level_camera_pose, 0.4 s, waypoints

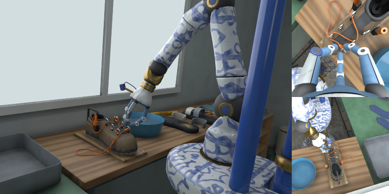R -41 309 959, -39 91 -13, 36 28 89, 16, tips 0 -16 147, 14 8 147, -14 7 146. Base. Camera 431, 2 20 98, 100 -9 0
R490577490461591487536528589016t500500500i500500500m500500500 B500500500

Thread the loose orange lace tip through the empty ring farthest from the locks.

R495579495448578465476527593016i499500500m501501500
